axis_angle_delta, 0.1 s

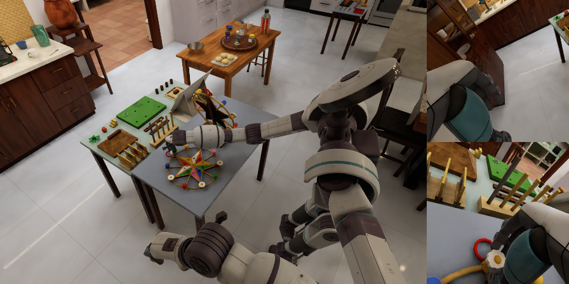R 877 -189 851, 2 -2 -100, 72 -69 3, 30, tips 21 31 153, 33 82 154, 8 81 154. L 464 583 1332, 4 0 -100, -100 0 -4, 50, tips 21 -23 153, 34 -93 155, 9 -93 155. Base. Camera 260 801 2085, 22 -66 -71, -95 -30 -2

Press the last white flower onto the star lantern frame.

right position: 0.0 0.0 -0.6; gripper: 1.4; thumb: 0.2 1.9 -0.5; index: -0.2 -1.2 -0.4; middle: 0.0 -0.8 -0.3
left position: 0.0 0.0 0.0; gripper: 5.1; thumb: 0.0 0.0 0.0
base: 0.0 0.0 0.0
